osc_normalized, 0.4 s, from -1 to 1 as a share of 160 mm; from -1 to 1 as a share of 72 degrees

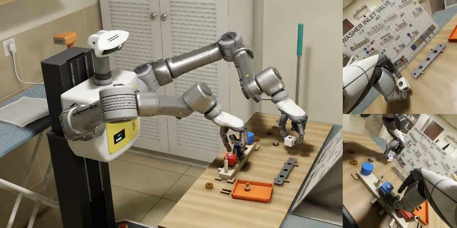R 598 -19 92, 5 1 -100, 95 30 5, 12, tips 15 31 134, 16 71 135, 7 47 80, -10 43 72. L 751 146 74, 3 -1 -100, -96 27 -3, 25, tips 14 -21 134, 16 -75 135, 7 -48 69, -11 -45 62. Base. Camera 1184 -1476 954, -45 79 -42, 88 47 -6

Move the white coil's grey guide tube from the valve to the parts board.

[-0.001, 0.000, -0.020, 0.000, 0.000, 0.000, 0.77, 0.000, 0.000, 0.000, 0.000, 0.000, 0.000, 0.000, 0.000, 0.000, 0.000, 0.000, 0.000, 0.056, 0.064, -0.207, 0.002, -0.002, -0.010, 0.82, 0.000, 0.000, 0.000, 0.000, 0.000, 0.000, 0.000, 0.000, 0.000, 0.000, 0.000, 0.000, 0.000, 0.000, 0.000]
